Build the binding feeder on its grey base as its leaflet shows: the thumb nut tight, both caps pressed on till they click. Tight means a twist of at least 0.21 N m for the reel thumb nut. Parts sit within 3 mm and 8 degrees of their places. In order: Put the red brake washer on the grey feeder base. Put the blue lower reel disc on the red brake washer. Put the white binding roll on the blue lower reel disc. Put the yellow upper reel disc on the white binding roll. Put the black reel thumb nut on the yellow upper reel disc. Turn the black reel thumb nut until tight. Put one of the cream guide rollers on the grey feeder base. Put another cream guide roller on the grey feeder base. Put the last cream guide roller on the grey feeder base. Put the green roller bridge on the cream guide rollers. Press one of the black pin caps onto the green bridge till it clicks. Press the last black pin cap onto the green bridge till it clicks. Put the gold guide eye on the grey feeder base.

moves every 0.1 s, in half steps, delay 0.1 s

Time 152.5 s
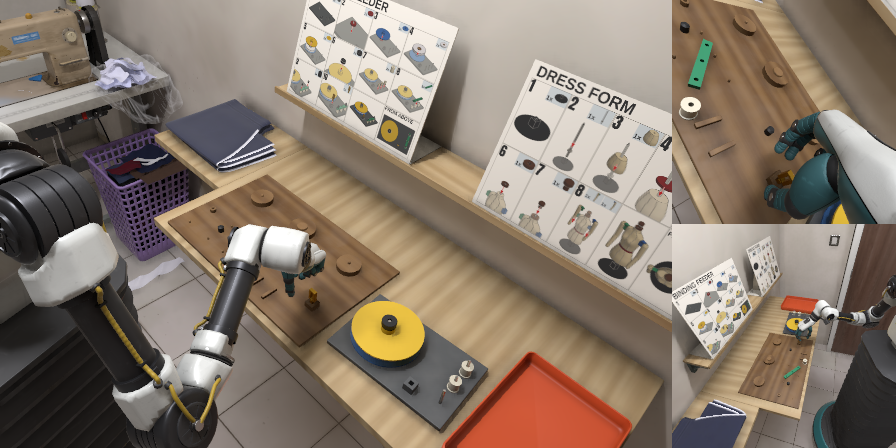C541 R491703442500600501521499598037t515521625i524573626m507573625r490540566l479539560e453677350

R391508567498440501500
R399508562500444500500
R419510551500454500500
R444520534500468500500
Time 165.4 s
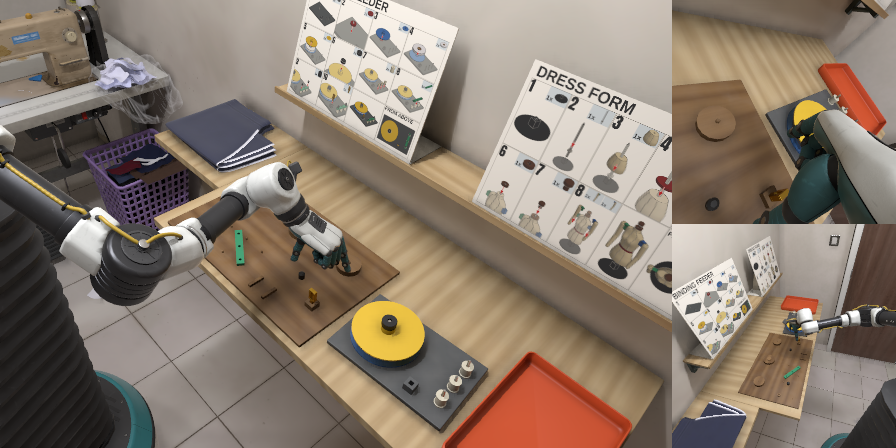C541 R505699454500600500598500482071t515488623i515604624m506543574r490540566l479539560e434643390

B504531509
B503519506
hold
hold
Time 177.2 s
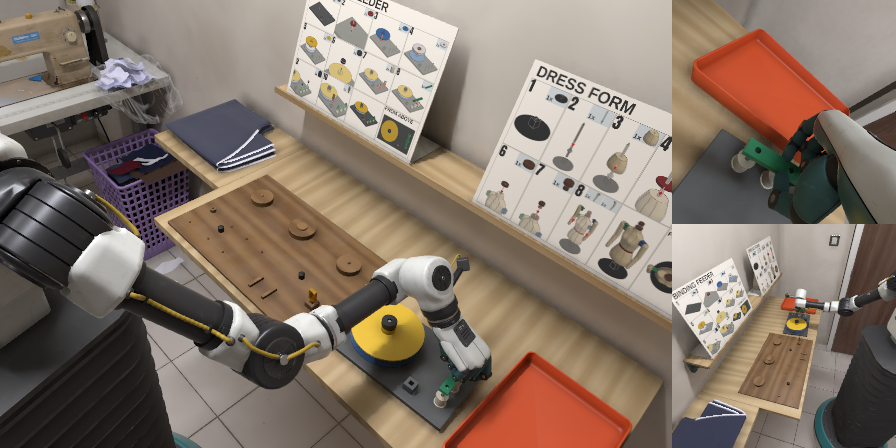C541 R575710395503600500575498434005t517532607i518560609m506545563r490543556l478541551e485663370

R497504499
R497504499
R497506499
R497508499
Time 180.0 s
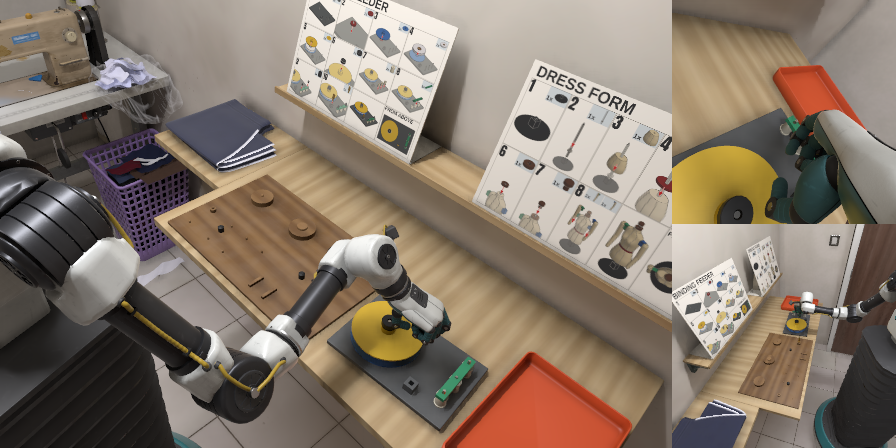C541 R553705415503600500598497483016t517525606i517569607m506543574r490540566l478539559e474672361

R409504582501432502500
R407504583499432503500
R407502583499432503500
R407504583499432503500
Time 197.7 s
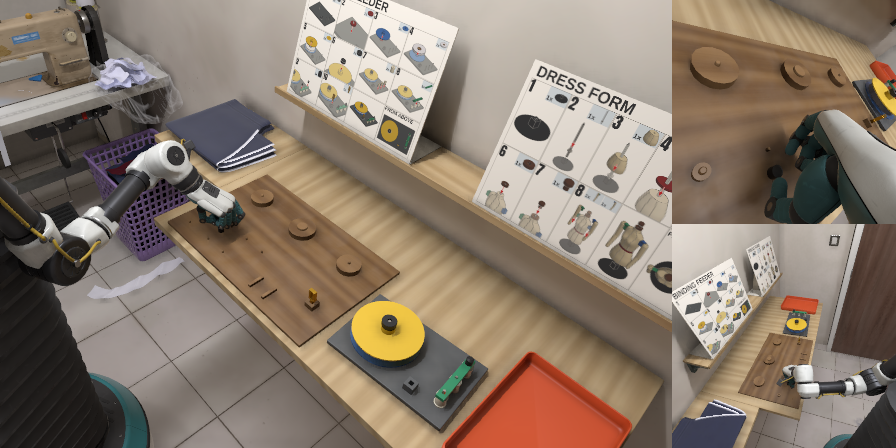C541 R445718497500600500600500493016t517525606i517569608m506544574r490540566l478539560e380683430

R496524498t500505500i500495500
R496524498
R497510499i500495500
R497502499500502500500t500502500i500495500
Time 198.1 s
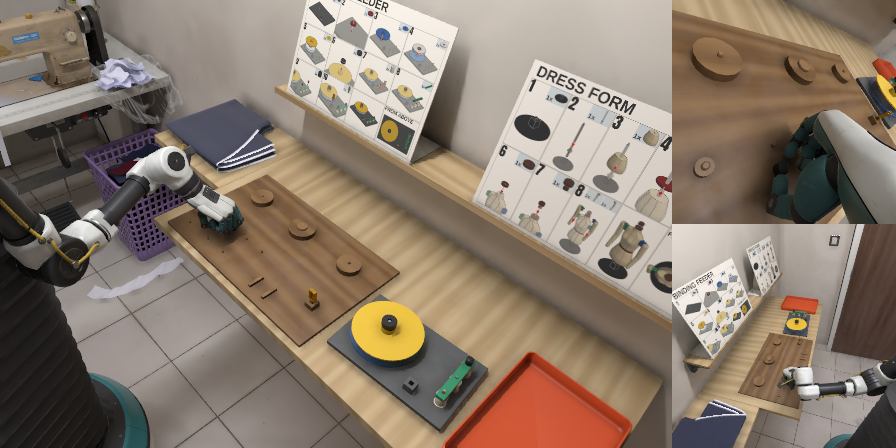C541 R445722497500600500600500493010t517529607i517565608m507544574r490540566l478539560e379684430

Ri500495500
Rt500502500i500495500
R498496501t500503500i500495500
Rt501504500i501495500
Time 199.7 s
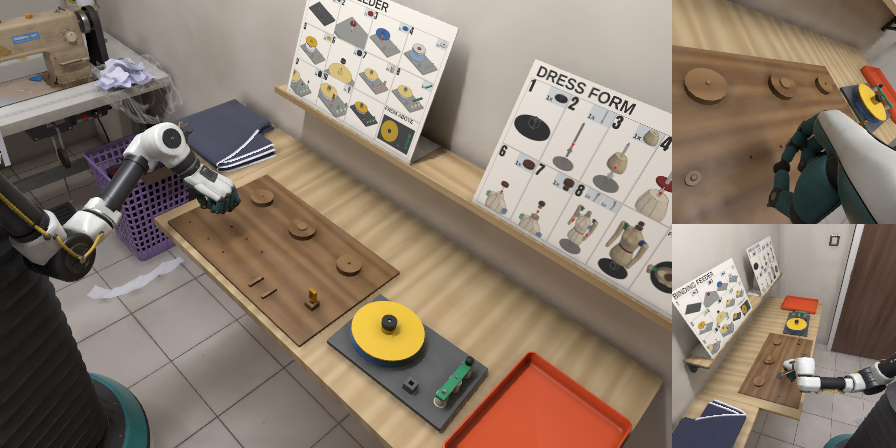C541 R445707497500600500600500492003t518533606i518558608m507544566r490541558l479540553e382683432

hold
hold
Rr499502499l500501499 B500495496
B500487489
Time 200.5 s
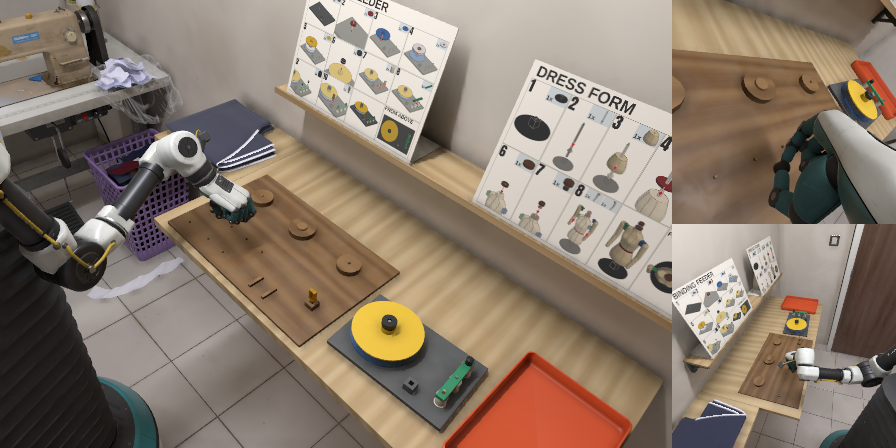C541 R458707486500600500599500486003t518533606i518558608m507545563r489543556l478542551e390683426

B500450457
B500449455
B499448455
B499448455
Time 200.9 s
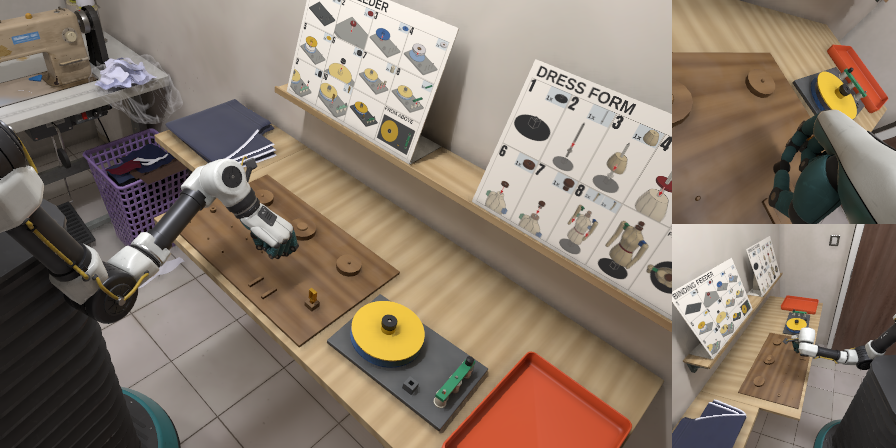C541 R484707460500600500597500474003t518533606i518558608m507545563r489543556l478542551e408683411

B499451458
B500457463
B500463468
B500471475
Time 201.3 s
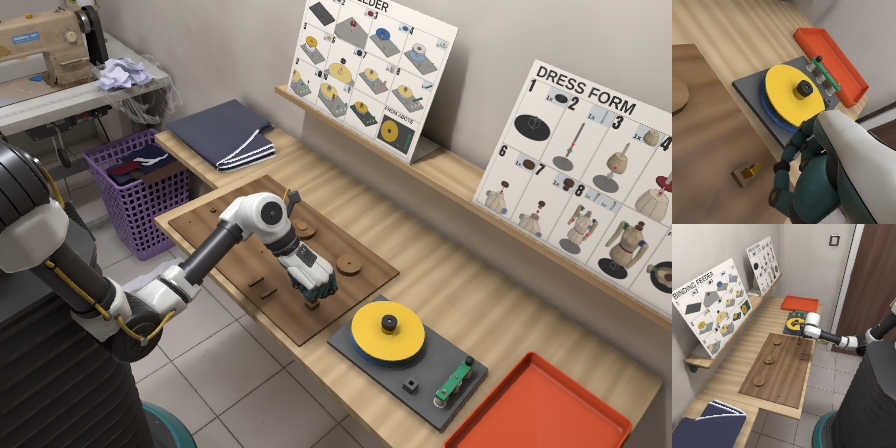C541 R505707433500600500593500463003t518533606i518558608m507545563r489543556l478542551e423683392

B500480483
B500489491
hold
hold
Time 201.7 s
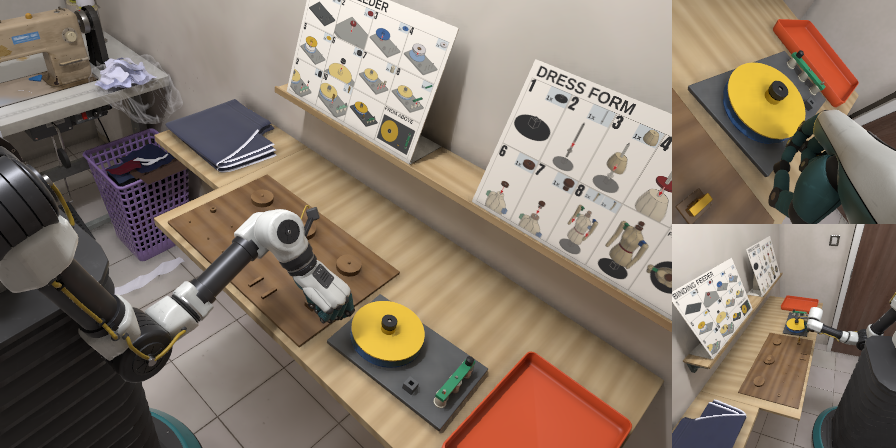C541 R512707422500600500591500459003t518533606i518558608m507545563r489543556l478542551e429683384

hold
hold
hold
R515496487
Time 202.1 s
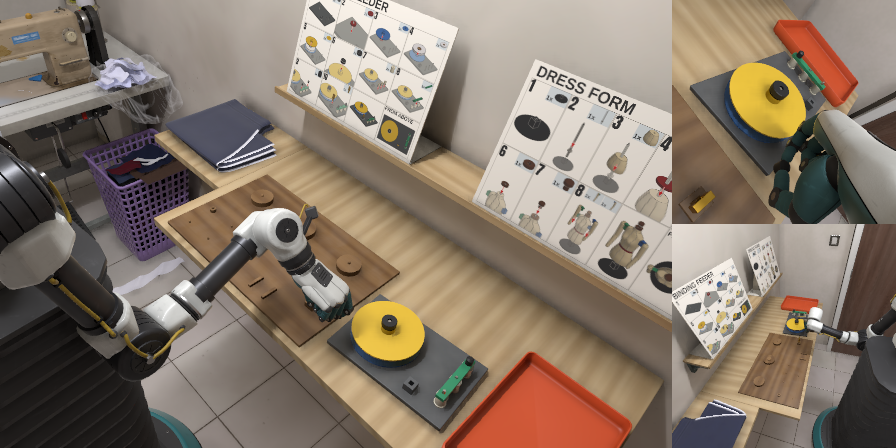C541 R511707423500600500591500459003t518533606i518558608m507545563r489543556l478542551e430683384

R535494476499498498500
R559492457
R575492446499496498500
R586490437499496498500
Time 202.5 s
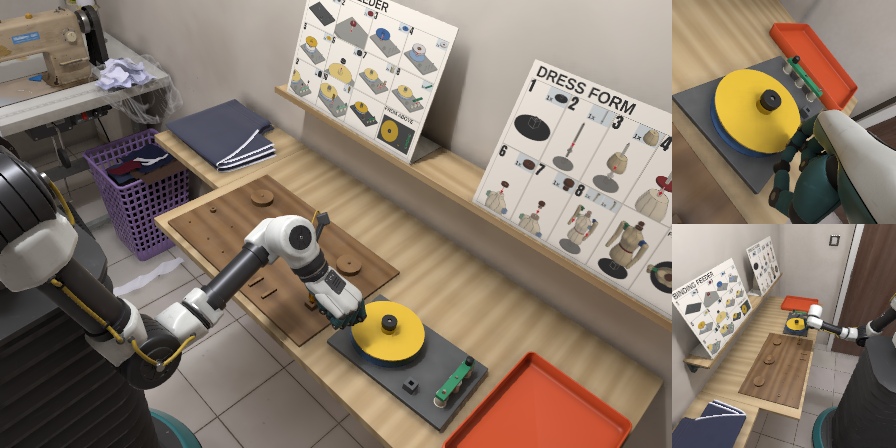C541 R519706418501600499592499460003t518533606i518558608m507545563r489543556l478542551e435681379

R591490434498494497500
R590490432
R589490433498496497500
R590488435500496496500
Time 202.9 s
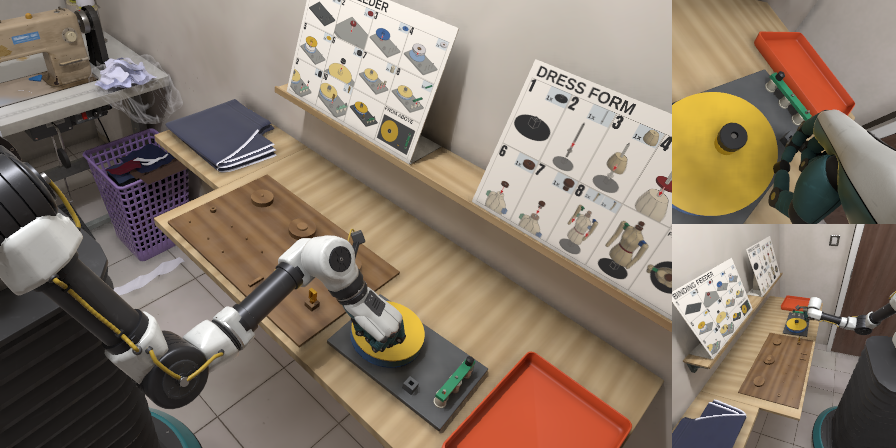C541 R537706405502600498593498463003t518533606i518558608m507545563r489543556l478542551e449675368

R590488435500496496500
R591488434498496497500
R588492436498496497500
R579500441498496497500
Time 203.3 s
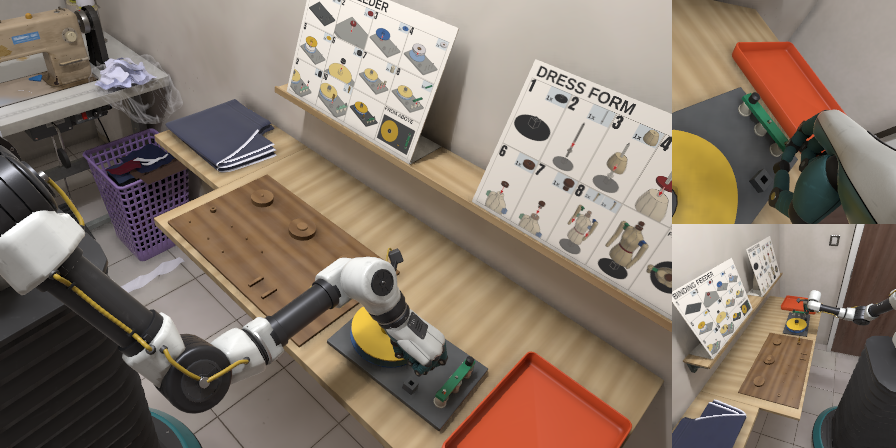C541 R555704393503600498594496465003t518533606i518558608m507545563r489543556l478542551e459667362

R565510452498496497500
R539522471
R514528488
R497522499t500502499i501494496
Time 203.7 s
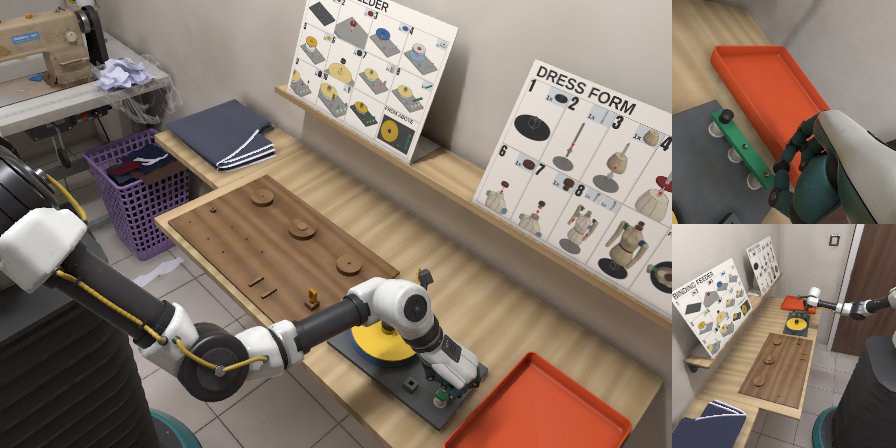C541 R567707385504600497594495467003t518533606i518558608m507545563r489543556l478542551e466661363

R495508503
hold
hold
hold
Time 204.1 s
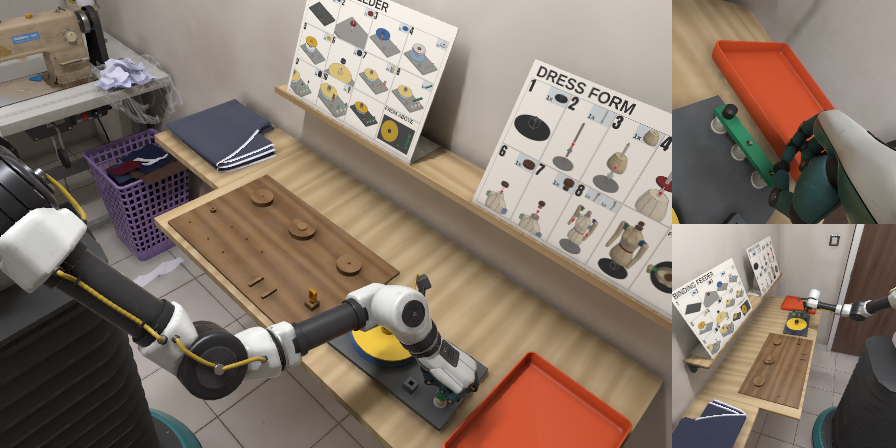C541 R567710385505600497594494467003t518533606i518558608m507545563r489543556l478542551e465662364

R496498500502500499500
R496500500503500501500
R496500500
R496500500
R497502502
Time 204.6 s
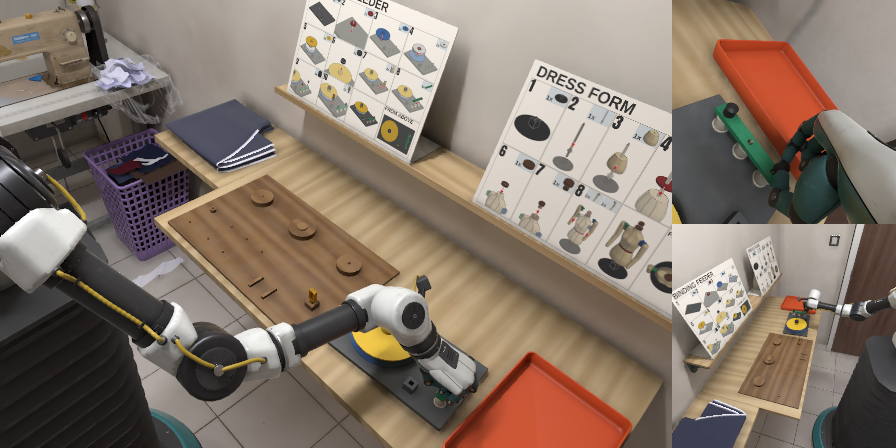C541 R567710385504600498594495467003t518533606i518558608m507545563r489543556l478542551e465662364

R497504502
R498504501
R497504499
hold
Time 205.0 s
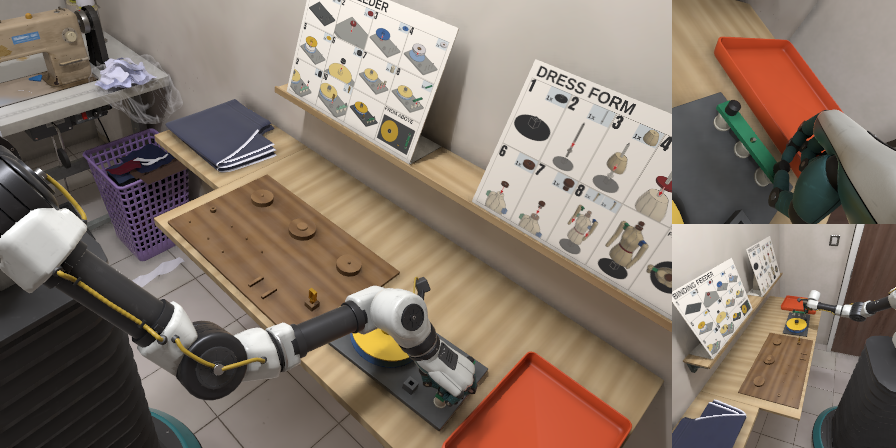C541 R567712385504600498594495467003t518533606i518558608m507545563r489543556l478542551e465662365

hold
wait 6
R497502499t500507497i502490494m500500501r500499501l501500501
R497508499t501514493i503484490m500500502r500499502
R496512500t501517491i504482487m500500501r500500501
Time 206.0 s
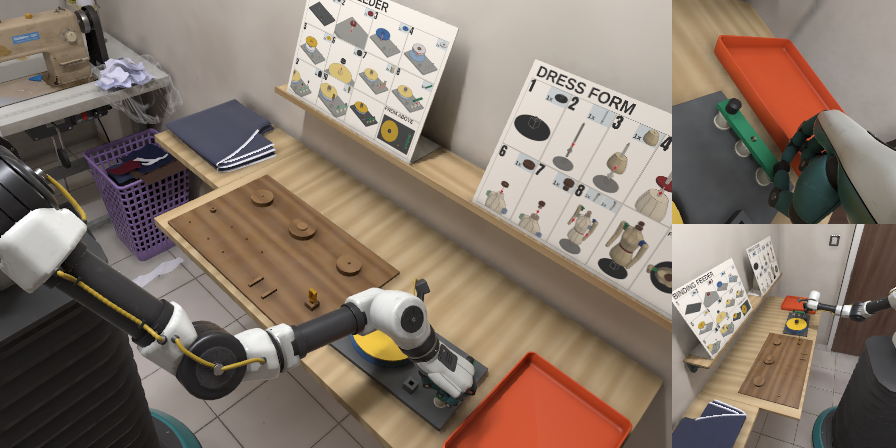C541 R566713385505600498594495467003t517533606i518558608m507545563r490543556l478542551e465663365

R496514500i504481488
R496516500t502517491m500500499r500501499l500500499
R496514500
R496508500499500503500m500500499
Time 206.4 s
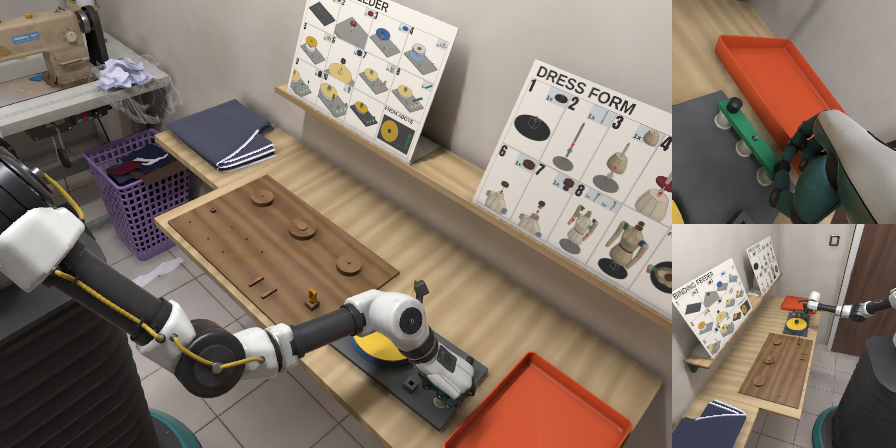C541 R567713385505600498594494468003t517533606i518558608m507545564r490543557l478542551e465663365

R496500500
R496494500
R496490500
R496488500
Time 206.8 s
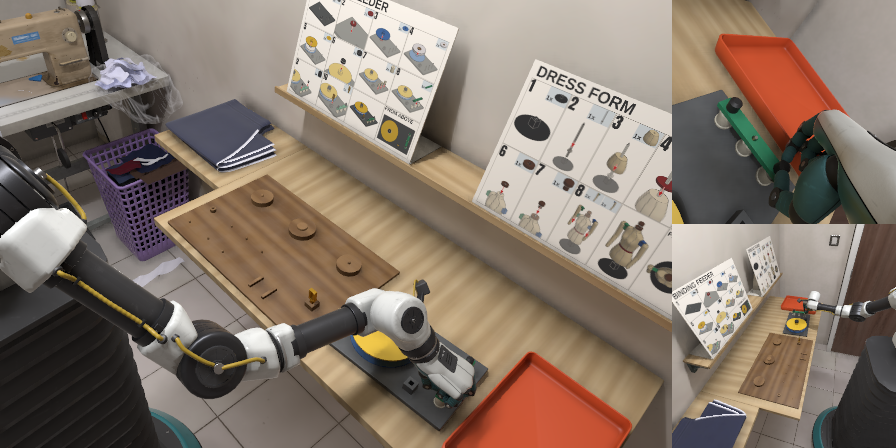C541 R567713385504600498595495468003t517533607i518558608m507545563r490543556l478542551e465663365

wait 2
R496492500
R496494500t501514493i503485490
Rt500505498i501495497
Rt500499500i500501500
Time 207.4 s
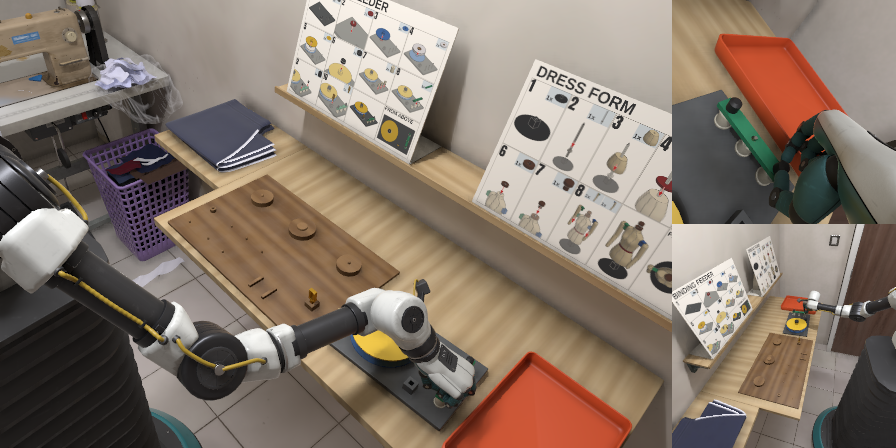C541 R567713385504600498594495468003t517533607i519557609m507545563r490543556l478542551e465663365

Rt500496502i499503500
R497494499t500494501i499505499
Rt499490500i498512498m500499505r500498503l501499504
Rt500495499i499510499m500498507r500499503l500499503
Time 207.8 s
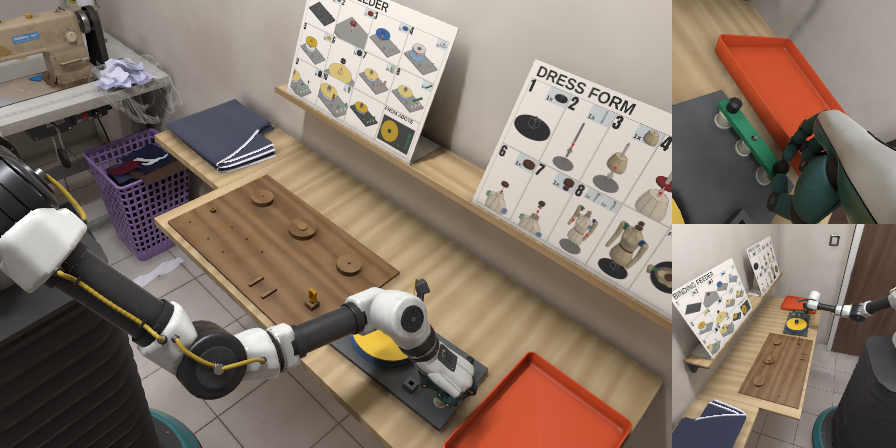C541 R566713385504600498594495468008t517529608i518561609m507545563r490543556l478542551e465663365

Rt500498499i499505500m500498507r500498506l501498506
Rt500501499m500500506r500499504l500499503
R497490499i500499500l500500503
R496478500m499501503r500500502l500500502
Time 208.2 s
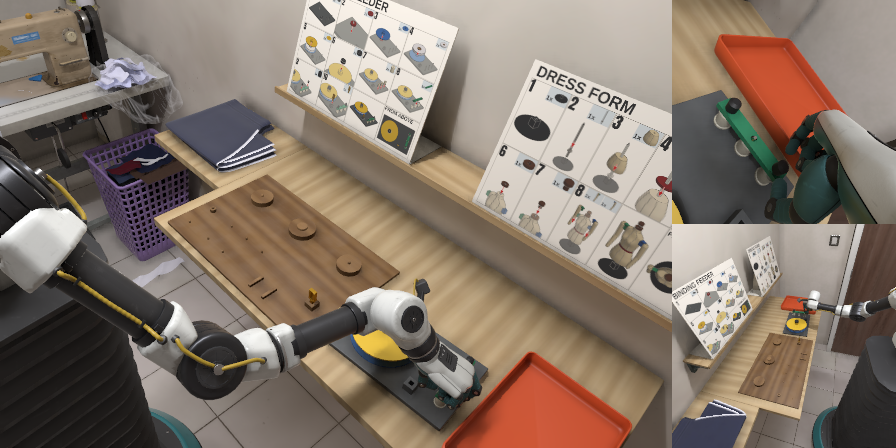C541 R566712385504600498594496468017t517524607i517570608m507543572r490541562l478539557e465662365

R496474500r500500502l501499502
Rm500500501r500500502l501500501
Rr500500502l501500501
hold
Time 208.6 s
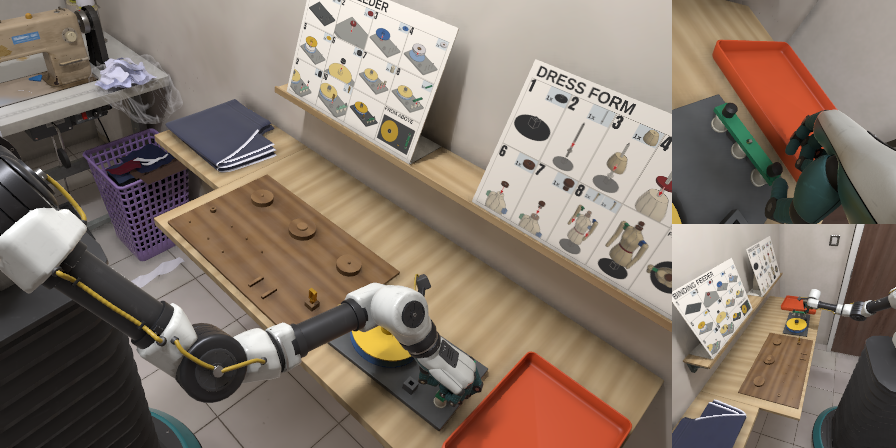C541 R566709385504600498594495468016t517525607i517569608m506543574r490541565l479539559e465662363

Rr500499501
hold
Rt501498504i499503506
Rt501489513i498514514
Rt501476517i498528516
Rt498470512i499530508
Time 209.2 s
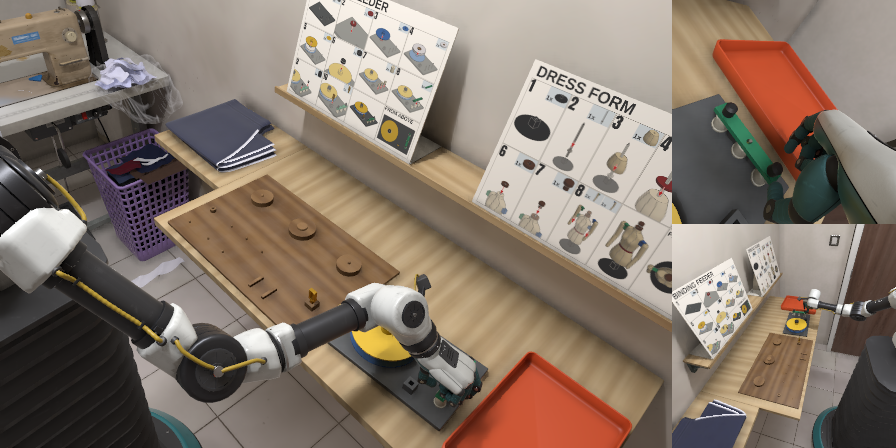C541 R566710385504600498594496468029t518518616i515580620m506543574r490540566l479539559e465662363

Rt500475503i501519501
Rt498487499
Rt499494499
hold
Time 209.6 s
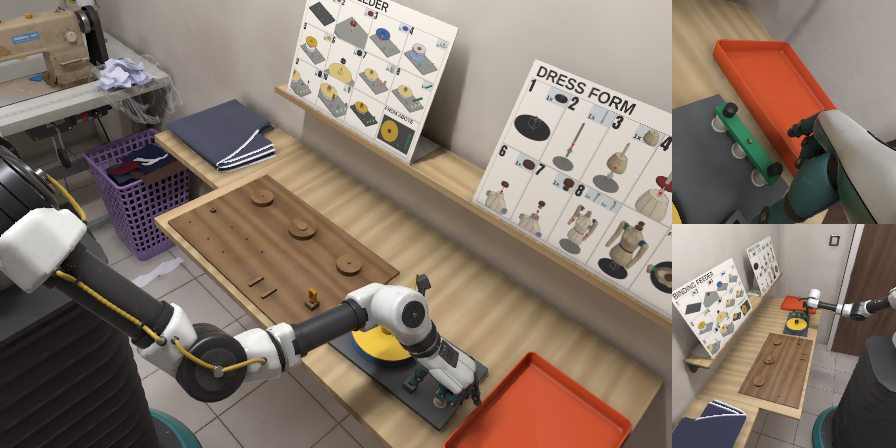C541 R566710385504600498594496468070t516489623i515605624m506543574r490540566l479539559e465662363

R497492502t499499500
R491474505i500501500
R484456512500498500500t499511502i499495502
R473458522500490500500t500517502i500489502
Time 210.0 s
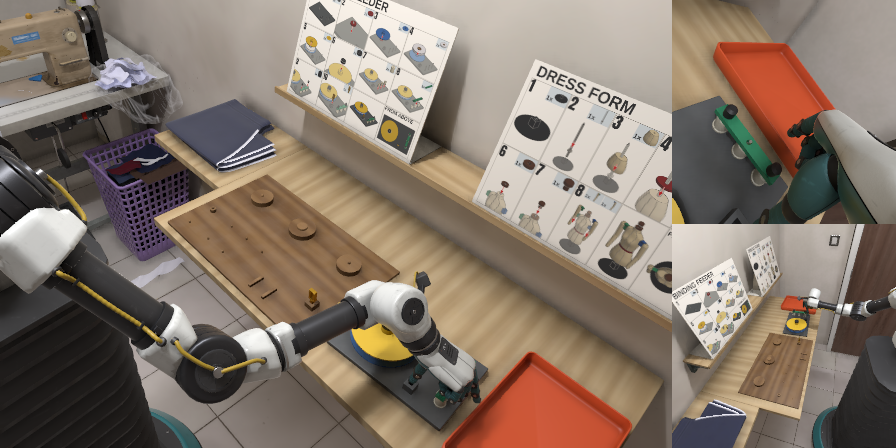C541 R566707386504600498595495468071t515488623i515605624m506543574r490540566l479539559e465662363

R463472532500480500500t500515501i500489501
R447486549501470502500t500510500i500492500
R433490561499464503500t500510499i500496498
R423492571499460503500t500513500i500492499
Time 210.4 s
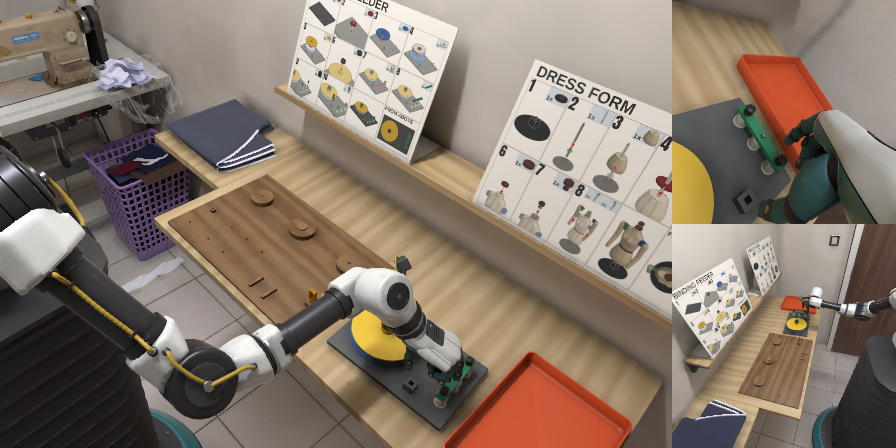C541 R558703392504600499598496481046t515506625i515591626m506543574r490540566l479539559e462663357

R418492574499458503500t500512500i500490500
R418492574501458502500t500511500i500488500
R421492575501458502500t500509500i500488500
R421494575502460503500t500508500i500488500
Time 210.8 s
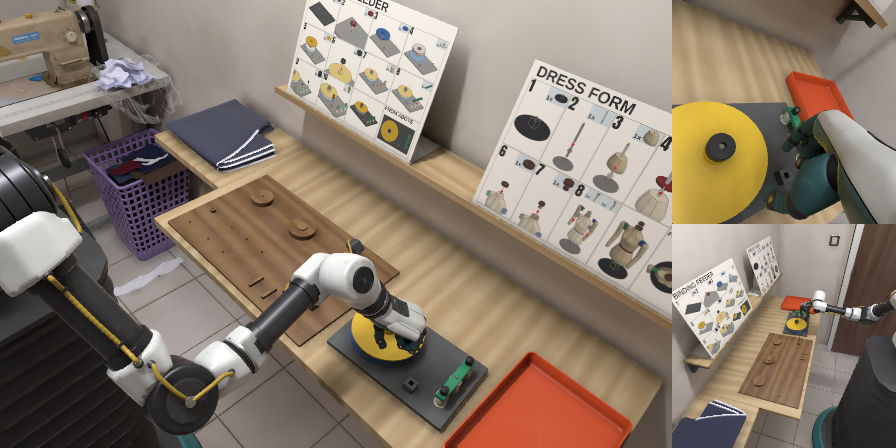C541 R543702406504600499600496508025t515521625i515579626m506543574r490540566l479539559e456667353

R421492575500460504500t500500499i500497500
R421494575499460503500t501512497i501486497m500500498r500501498l500500499
R421494575499458503500t500502499i500495499m499500500r500501500l500500501
R419494576501458502500t501513497i502485496m500500498r500500499l500500499
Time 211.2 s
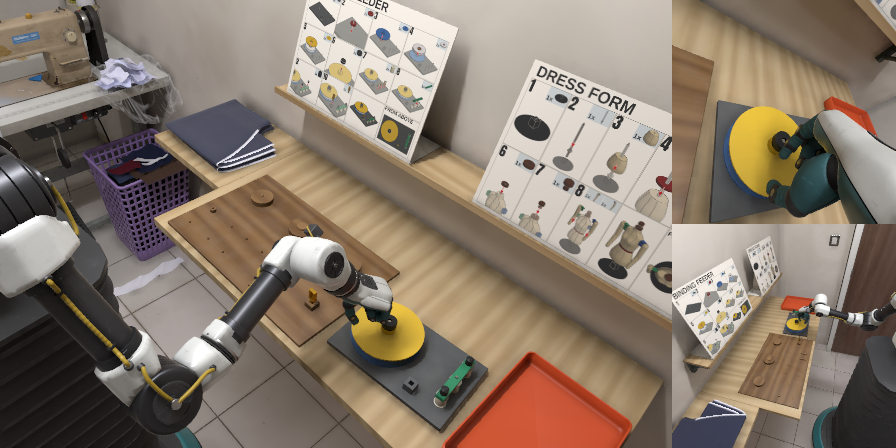C541 R527701420502600499594498534010t515529623i516565624m506543573r490540565l479539559e449673356

R420492573501460502500t499497501i499502501m500500501r500500501l500500501
R419492576501460502500t500505499i500495499m500500499r500500499l500500499
R424492573499460503500t500493502i499507502m500500502r500500501l500500501
R433498564499466503500
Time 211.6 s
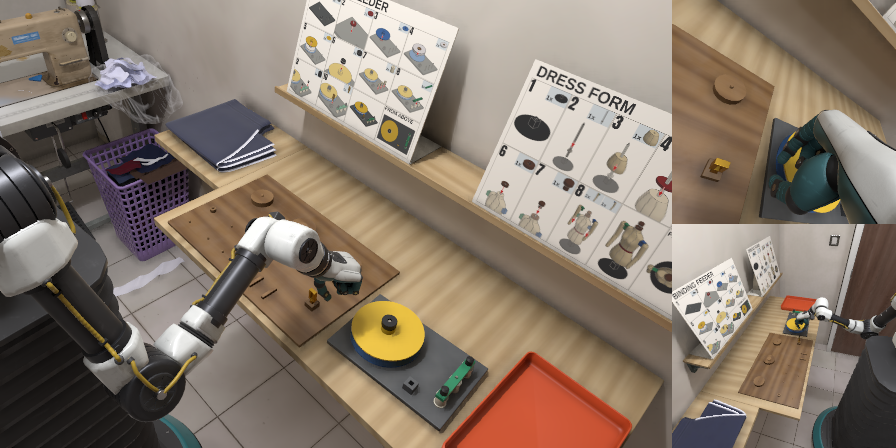C541 R512700434502600500581499558004t515533623i516561624m506543573r490540565l478539559e440679365

R449508548501474502500
R469524527501484502500t499498501
R488534511
R497528502
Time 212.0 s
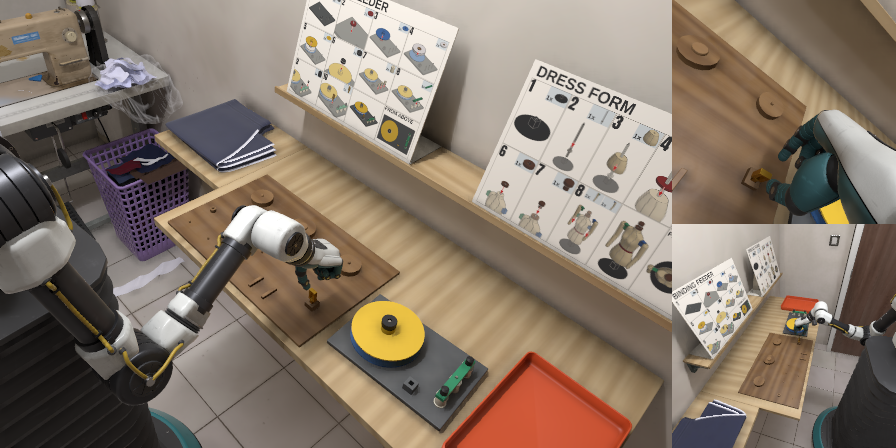C541 R503703442501600500571500570013t515527624i516566625m506543575r490540566l478539560e433682373

hold
hold
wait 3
R498498501
R500500500
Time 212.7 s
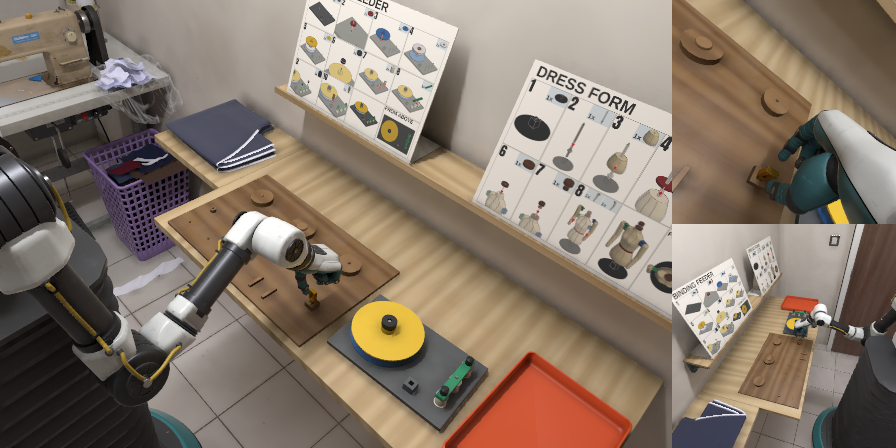C541 R503706442500600500571500570013t515527625i516566625m506543575r490540566l478539560e432683373

hold
R498498501
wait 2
R499510503500502500500
R499522503500504500500
